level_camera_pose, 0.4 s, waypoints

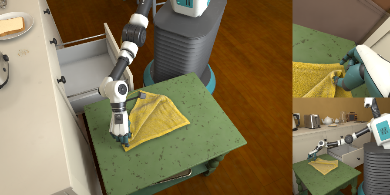R -78 818 393, 17 97 -18, -6 -17 -98, 21, tips 14 22 124, 15 72 125, 6 44 74, -10 41 64, -21 38 58. Camera 1383, 0 80 60, 100 0 0
R480704348517597482494483402021t500500500i500500500m500500500r500500500l500500500

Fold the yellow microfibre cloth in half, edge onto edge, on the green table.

R480702349517597481494482402022t500499500i500501500m500500499r500499502l500501501
